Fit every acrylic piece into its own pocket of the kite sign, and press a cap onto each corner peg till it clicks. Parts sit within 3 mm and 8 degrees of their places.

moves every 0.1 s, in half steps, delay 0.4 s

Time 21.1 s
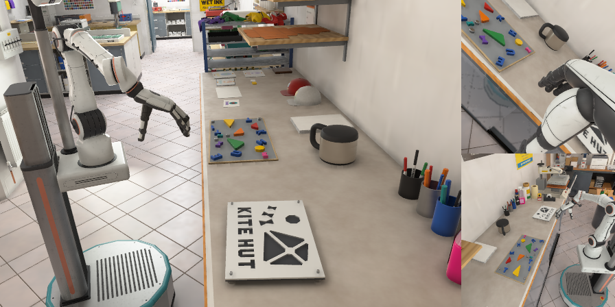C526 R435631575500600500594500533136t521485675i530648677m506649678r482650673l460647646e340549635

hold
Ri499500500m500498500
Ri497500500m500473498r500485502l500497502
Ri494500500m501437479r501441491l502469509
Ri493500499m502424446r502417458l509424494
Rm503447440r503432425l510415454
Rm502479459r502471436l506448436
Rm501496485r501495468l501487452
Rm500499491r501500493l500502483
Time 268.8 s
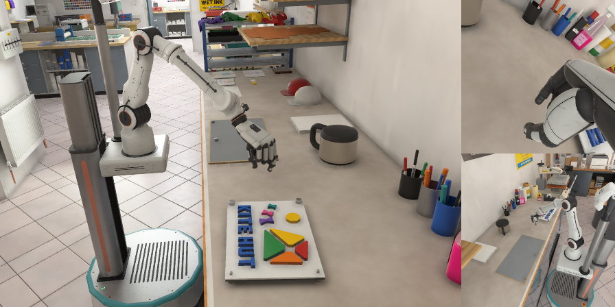C526 R529672580503600498584497446026t521533677i521600678m509562605r486557594l469556584e419554635

R443504623502504504500
R441504623502504502500
R443504621504504502500
R443502621504504504500
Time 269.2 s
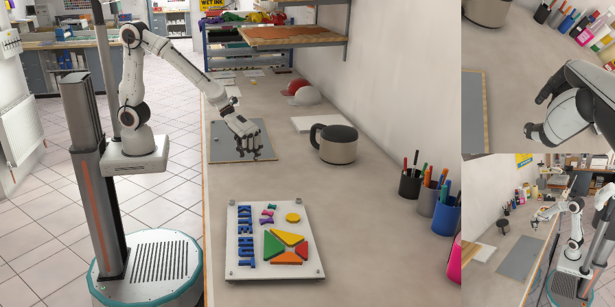C526 R515672609502600498582498443026t521533677i521600678m509562605r486557594l469556584e404549646

R443502619
R443504621504502504500
R443504621504504504500
R445504619504504506500
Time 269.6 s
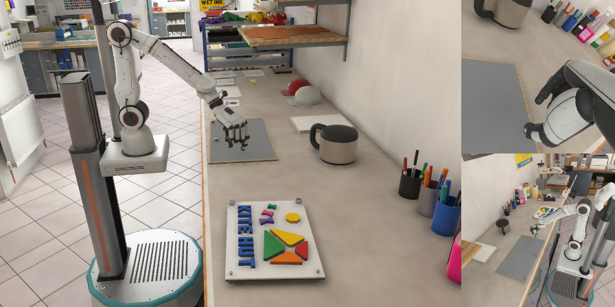C526 R503672635503600498580497440026t521533677i521600678m509562605r486557594l469556584e389548650

R447510613506502506500
R450514605506502506500
R456518589504502506500
R468520569504502504500
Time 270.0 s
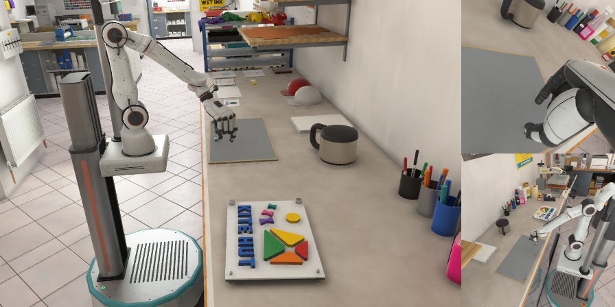C526 R490672661503600497578496437026t521533677i521600678m509562605r486557594l469556584e382548648

R481520542
R491516522
R496510506
hold
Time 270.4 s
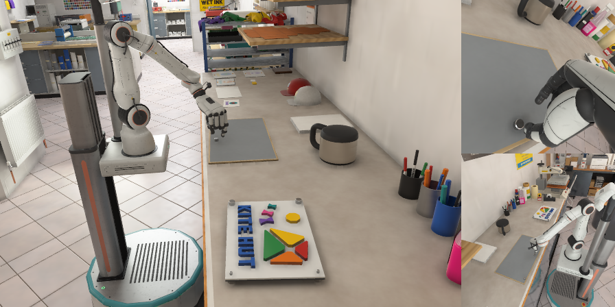C526 R480675682502600498576497435026t521533677i521600678m509562605r486557594l469556584e387548648

hold
hold
hold
hold
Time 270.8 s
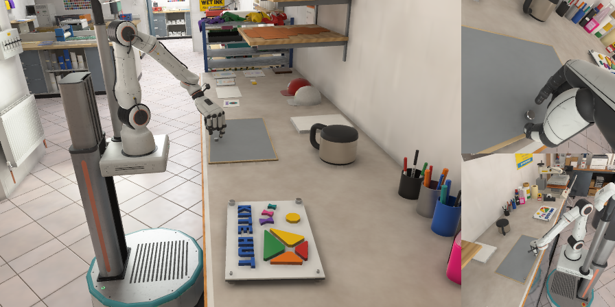C526 R478678686501600499576499435026t521533677i521600678m509562605r486557594l469556584e390548651

R502500498
R502500496
hold
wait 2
R498516498t500506500i500493500
